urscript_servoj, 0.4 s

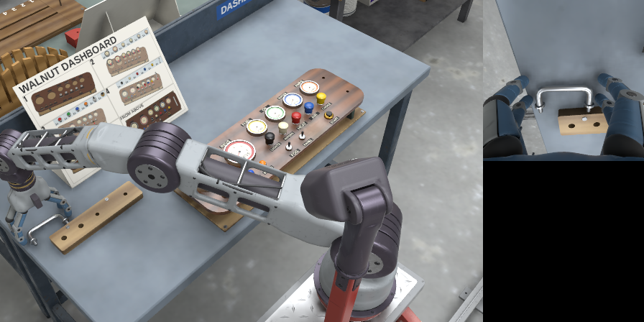R joints -28 71 39 1 72 121, 950 361 17, -4 -1 -100, -6 -100 1, 107, tips 18 -62 147, 18 62 147, -18 62 147, -18 -62 147. Torso joints 441. Base. Camera 0 626 1184, 46 -48 -74, -72 -69 0
servoj([-0.4822, 1.2417, 0.6823, 0.0126, 1.2531, 2.1055])
rq_move(38)
set_thumb([0.018, -0.062, 0.147])
set_index([0.018, 0.062, 0.147])
set_middle([-0.018, 0.062, 0.147])
set_ring([-0.018, -0.062, 0.147])
set_torso([0.441])
set_base([0.000, 0.000, 0.0000])

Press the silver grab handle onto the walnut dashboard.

rq_move(143)
set_thumb([0.018, -0.032, 0.147])
set_index([0.018, 0.037, 0.148])
set_middle([-0.018, 0.046, 0.147])
set_ring([-0.018, -0.046, 0.147])
set_base([0.000, 0.000, -0.0004])
